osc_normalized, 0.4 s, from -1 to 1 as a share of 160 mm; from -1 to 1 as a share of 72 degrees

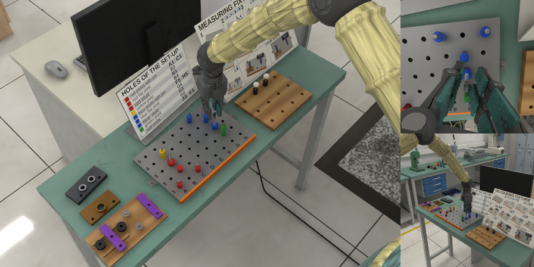R 862 -265 102, 0 0 -100, -29 -96 0, 20. Camera 136 357 1212, 48 -38 -79, -64 -77 -3

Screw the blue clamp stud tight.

[-0.018, 0.066, 0.005, -0.002, -0.009, 0.715, 0.63]
